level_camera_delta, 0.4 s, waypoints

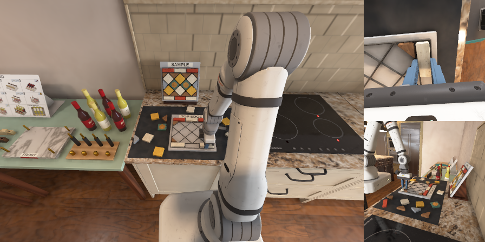R 129 654 415, 0 100 0, -3 0 -100, 23. Base. Camera 1603, 0 75 66, 100 0 0

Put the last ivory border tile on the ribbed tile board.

R500504500500500500515 B500500500
